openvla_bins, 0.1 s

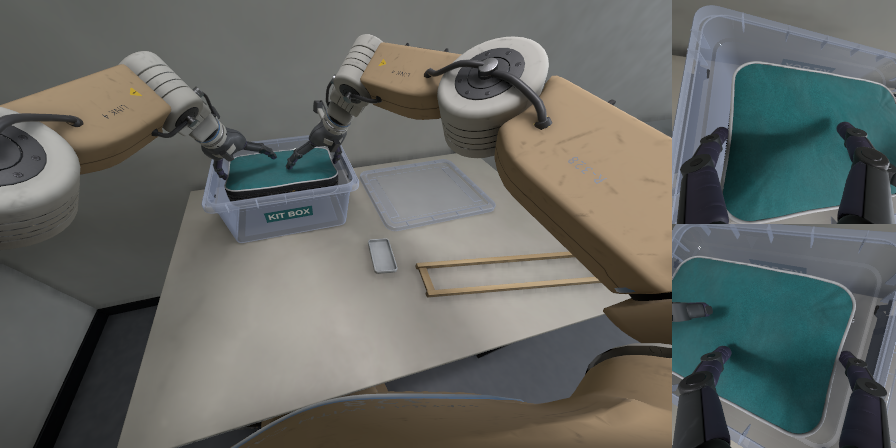R -64 -173 631, -40 34 85, 84 -23 49, 126, tips 0 -70 146, 0 73 146. L -237 -158 608, 10 15 98, 92 -39 -3, 126, tips 0 70 146, 0 -73 146. Base. Head -15 48. Camera 1321, 0 -67 -75

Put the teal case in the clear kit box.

128 139 140 128 128 128 226 128 128 128 128 128 128 128 138 140 128 128 128 227 128 128 128 128 128 128 128 128 128 128 128
